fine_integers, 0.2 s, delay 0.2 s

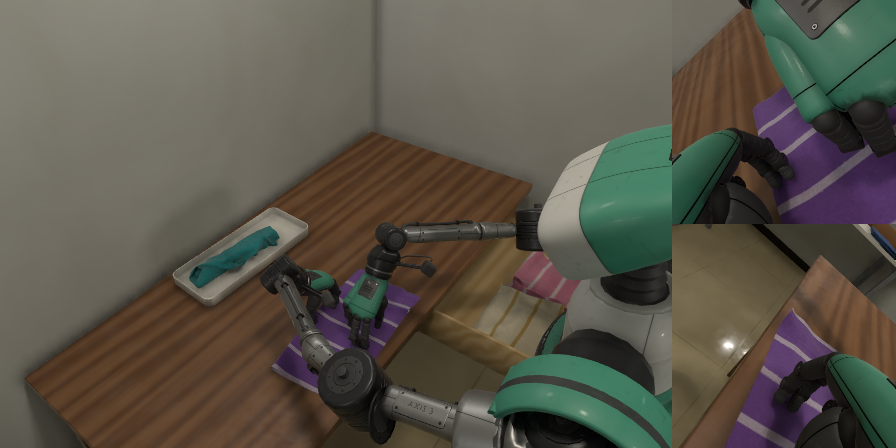R 476 -39 802, -1 -1 -100, 1 100 -1, 45, tips 15 17 124, 24 76 125, 6 77 125, -10 40 66, -21 39 59. L 603 -35 801, 1 -1 -100, 1 100 -1, 44, tips 15 -17 124, 24 -76 125, 6 -77 125, -10 -40 66, -21 -39 59. Base. Camera 80 603 1708, 47 -63 -62, -82 -57 -4
47616,-3942,80196,-105,-31343,142,4454,1475,1699,12411,2392,7640,12515,600,7667,12540,-961,4008,6617,-2135,3944,5918,60253,-3475,80128,191,31294,-98,4439,1486,-1712,12416,2401,-7647,12533,630,-7655,12520,-957,-4012,6566,-2147,-3922,5909,0,0,0

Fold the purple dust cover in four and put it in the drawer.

47598,-3923,79591,-104,-31341,144,4460,1484,1692,12412,2386,7727,12511,596,7674,12536,-968,4074,6591,-2117,3934,5848,60223,-3458,79508,190,31297,-100,4428,1495,-1704,12417,2398,-7654,12531,626,-7645,12513,-960,-4004,6565,-2130,-3923,5913,-14,0,0
